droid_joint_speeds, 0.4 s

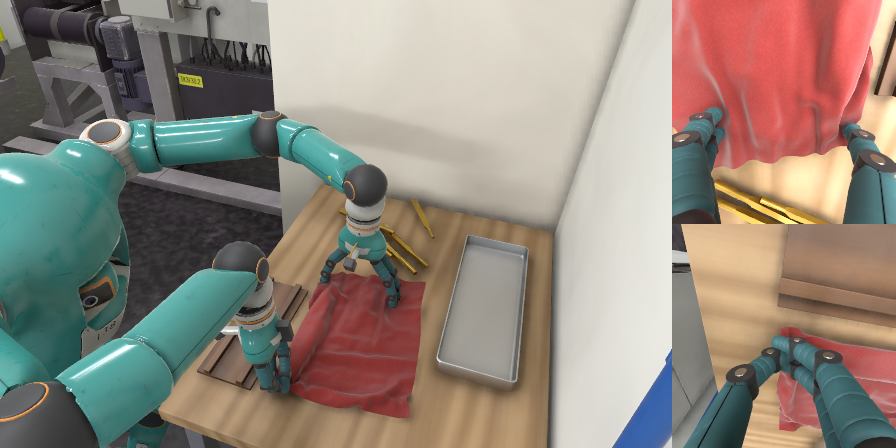R joints 124 68 -88 118 -87 81 170, 481 -151 902, 16 -6 -98, 5 100 -5, 0, tips 0 7 141, 12 -5 144, -12 -5 144. L joints 113 43 -70 72 -89 95 -144, 599 86 896, -1 0 -100, -95 31 1, 126, tips 0 73 146, 12 -73 147, -12 -73 146. Torso joints 384. Base. Camera 606 -624 1583, -6 80 -60, 100 8 1

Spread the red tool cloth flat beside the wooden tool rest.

[0.00, 0.00, 0.00, 0.00, 0.00, 0.00, 0.00, 1.00, 0.000, 0.000, 0.000, 0.000, 0.000, 0.000, 0.000, 0.000, 0.000, 0.01, -0.03, 0.00, -0.05, 0.00, 0.00, -0.02, 0.00, 0.000, 0.003, 0.000, 0.000, 0.000, 0.000, 0.000, 0.000, 0.000, 0.000, 0.000, 0.000, 0.000]
